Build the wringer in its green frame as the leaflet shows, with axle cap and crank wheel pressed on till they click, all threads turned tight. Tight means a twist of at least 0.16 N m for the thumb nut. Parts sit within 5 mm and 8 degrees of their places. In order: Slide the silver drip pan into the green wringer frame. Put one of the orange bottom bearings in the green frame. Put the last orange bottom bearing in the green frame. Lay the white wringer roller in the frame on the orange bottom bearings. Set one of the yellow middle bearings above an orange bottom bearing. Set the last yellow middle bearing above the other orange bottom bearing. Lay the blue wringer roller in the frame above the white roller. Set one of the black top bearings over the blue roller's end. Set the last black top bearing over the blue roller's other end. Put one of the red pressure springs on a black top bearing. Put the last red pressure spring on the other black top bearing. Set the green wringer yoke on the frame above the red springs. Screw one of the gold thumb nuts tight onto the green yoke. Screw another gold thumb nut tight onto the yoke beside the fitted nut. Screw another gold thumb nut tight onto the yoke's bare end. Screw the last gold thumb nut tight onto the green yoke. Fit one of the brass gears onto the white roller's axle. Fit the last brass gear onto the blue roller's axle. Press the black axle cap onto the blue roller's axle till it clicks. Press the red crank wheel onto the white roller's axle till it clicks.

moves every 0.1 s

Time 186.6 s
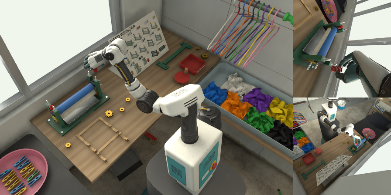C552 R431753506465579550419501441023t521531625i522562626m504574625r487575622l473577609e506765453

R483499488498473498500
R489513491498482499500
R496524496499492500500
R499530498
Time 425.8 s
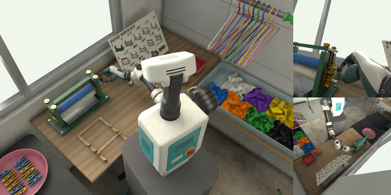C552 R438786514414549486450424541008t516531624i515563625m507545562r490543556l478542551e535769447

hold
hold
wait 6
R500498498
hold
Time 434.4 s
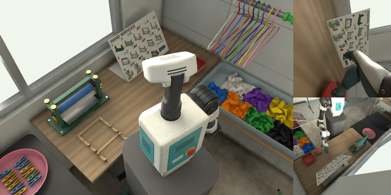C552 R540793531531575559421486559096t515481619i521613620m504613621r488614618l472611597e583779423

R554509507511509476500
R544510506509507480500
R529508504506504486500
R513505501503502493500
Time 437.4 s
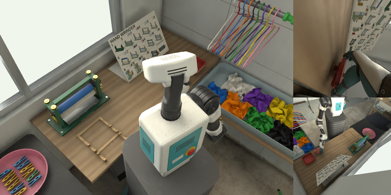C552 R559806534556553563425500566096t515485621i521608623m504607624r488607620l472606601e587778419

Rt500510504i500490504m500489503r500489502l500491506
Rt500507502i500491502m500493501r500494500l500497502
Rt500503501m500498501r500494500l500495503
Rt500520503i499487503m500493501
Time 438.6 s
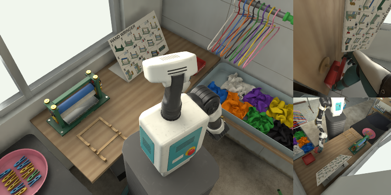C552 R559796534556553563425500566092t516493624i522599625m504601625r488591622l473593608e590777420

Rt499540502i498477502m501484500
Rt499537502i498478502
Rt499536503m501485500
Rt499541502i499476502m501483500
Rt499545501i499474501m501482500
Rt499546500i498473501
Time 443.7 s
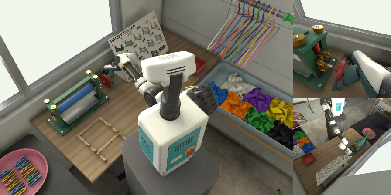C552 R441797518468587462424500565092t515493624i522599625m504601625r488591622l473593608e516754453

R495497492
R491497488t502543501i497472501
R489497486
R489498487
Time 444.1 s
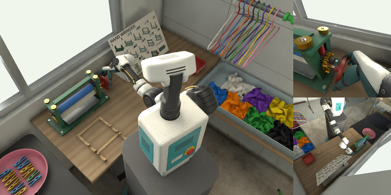C552 R438797515467586462424500565092t516493624i521599625m504601625r488591622l473593608e515755450

R492497489
R493497491
R493498491
hold
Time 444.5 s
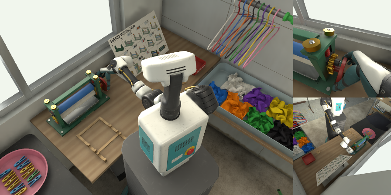C552 R436797512468587462424500565092t513493624i520598624m503601625r488591622l473593608e513756447

hold
R498498497
R501498500
R501498500t506542502m503480500
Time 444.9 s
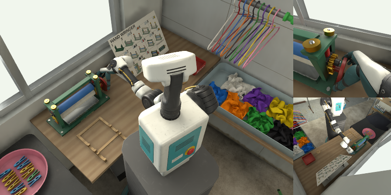C552 R436797512468586462424500565092t513493624i520599624m503601625r488591622l473593608e513756448

hold
hold
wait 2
R500498498501500500500
hold
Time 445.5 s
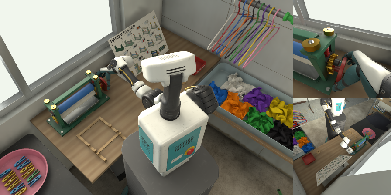C552 R436797512468587462424500565092t514493624i521599625m504601625r488591622l473593608e513756448

hold
Rt503532503i498479502m501485500
Rt501510502i499493501m501495500
Rt500499499i500501500m500501500r500501500l500501500
Rt500497498i500503500m500503500r500504500l500503499
Rt500495497i500502501m500505500r500506500l500505498
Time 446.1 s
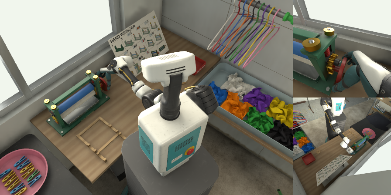C552 R436797512467587462424500565096t514491623i521602624m503603625r488592622l473593608e513756448

R500498499500500500500t504487493i500515494m501512495r500518497l499516491
R500499499t500490496i500515494m501509496r500518496l500514492
Rt500496499i500510495r500514496
R501497500t500501501i500500499r500506498
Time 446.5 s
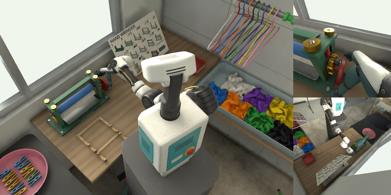C552 R436797512467587462424500565096t515480618i521617619m504613621r488612618l473608600e513756448

R504486503t501501501i500497501l499503497
R507472507i500497501
R509458509t499500500
R508450507l499504497
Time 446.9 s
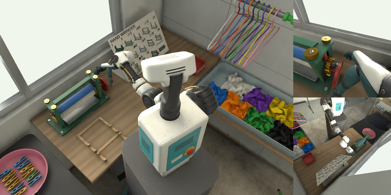C552 R439787515467587462424500565096t516481619i521613620m504613621r488614617l472608600e514755450

R504450504l499504497
R501456501
R500473498
hold
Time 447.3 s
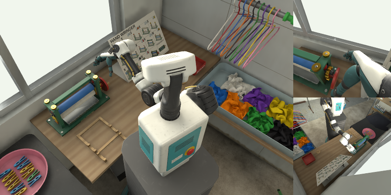C552 R440770517467587462424500565096t515481620i521612620m504614621r488614617l472610598e513751453

hold
R500499499
hold
hold
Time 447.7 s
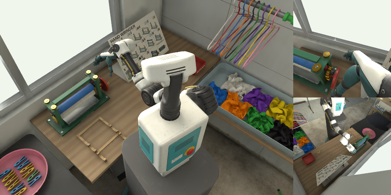C552 R440770517467587462424500565096t515481620i521612620m504614621r488614617l472610598e513751453

hold
hold
hold
hold
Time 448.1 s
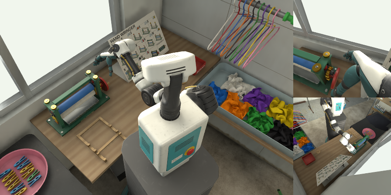C552 R440770516467587462424500565096t515481620i521612620m504614621r488614617l472610598e513751453

hold
hold
hold
hold
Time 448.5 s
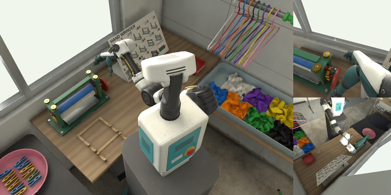C552 R440770516467587462424500565096t515481620i521612620m504614621r488614617l472610598e513751453

done
